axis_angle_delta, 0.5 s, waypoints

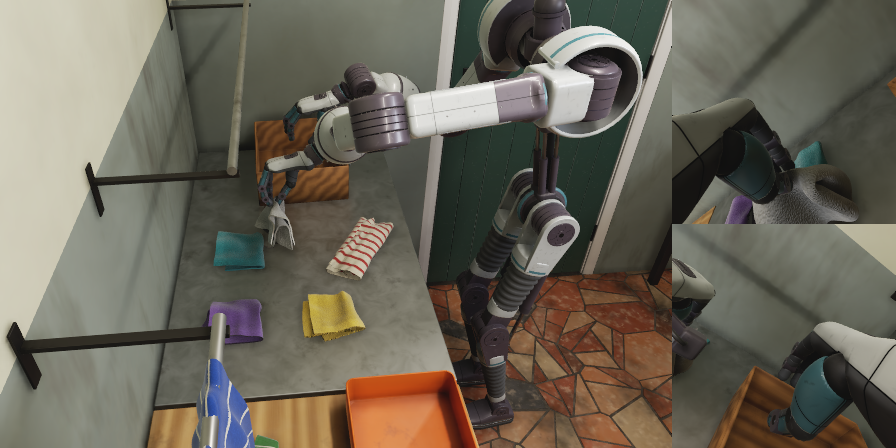R 622 -284 1026, 34 0 -94, 94 0 34, 44, tips 21 26 153, 30 90 155, 6 91 154. L 723 -55 954, 33 19 -92, -94 -2 -34, 1, tips 17 -43 153, 29 -63 155, 5 -66 155. Base. Camera 666 1351 1913, -7 -79 -60, -100 10 -1

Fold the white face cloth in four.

right position: 0.0 0.1 0.0; thumb: 0.0 0.0 0.0; index: 0.0 0.1 0.0; middle: 0.0 0.0 0.1
left position: -2.2 0.2 -3.4; rotation: 0.18 -0.98 0.03 7.8; gripper: 0.0; thumb: 0.7 -2.7 -0.9; index: 0.0 1.8 -0.7; middle: 0.1 0.9 -0.5
base: 0.0 0.0 0.0
